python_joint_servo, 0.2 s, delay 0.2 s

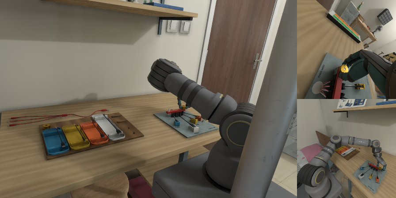R joints -28 70 -77 82 34 66 72, 495 -226 50, 2 1 -100, -36 -93 -2, 19, tips 11 23 104, 20 55 105, 5 54 106. Torso joints 474. Base. Camera -179 476 409, 77 -54 -33, -55 -83 9
arm.servo_j([-0.494, 1.224, -1.342, 1.427, 0.590, 1.146, 1.262])
arm.gripper.move(0.019)
arm.move_thumb(0.011, 0.023, 0.104)
arm.move_index(0.020, 0.055, 0.105)
arm.move_middle(0.005, 0.054, 0.106)
torso.move(0.474)
base.move(0.000, 0.000, 0.000)

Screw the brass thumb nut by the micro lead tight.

arm.servo_j([-0.245, 1.339, -1.339, 1.002, 0.620, 1.637, 1.771])
arm.gripper.move(0.004)
arm.move_thumb(0.014, 0.032, 0.102)
arm.move_index(0.019, 0.051, 0.104)
arm.move_middle(0.005, 0.049, 0.103)
